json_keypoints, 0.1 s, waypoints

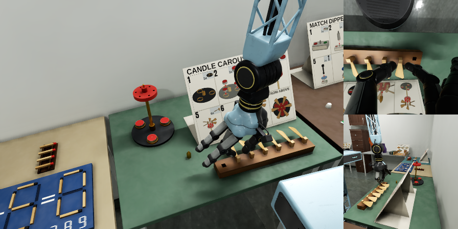R 425 164 86, 0 6 -100, -5 100 6, 21, tips 0 -23 176, 30 124 157, 0 21 178, -30 125 157. Camera -7 419 653, 76 -9 -64, -20 -97 -10
{"arm": {"points": [424.7, 156.9, 205.4, 425.8, 144.1, 84.4, 423.7, 184.6, 86.9], "thumb": [0.0, -23.2, 175.7], "index": [30.3, 124.3, 157.0], "middle": [0.0, 20.7, 178.3], "ring": [-30.3, 125.0, 156.8]}}

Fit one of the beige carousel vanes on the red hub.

{"arm": {"points": [425.6, 157.7, 203.6, 426.7, 144.5, 82.6, 424.5, 185.4, 85.1], "thumb": [0.0, -23.1, 175.6], "index": [30.3, 124.2, 157.5], "middle": [0.0, 20.2, 177.9], "ring": [-30.3, 125.0, 156.9]}}
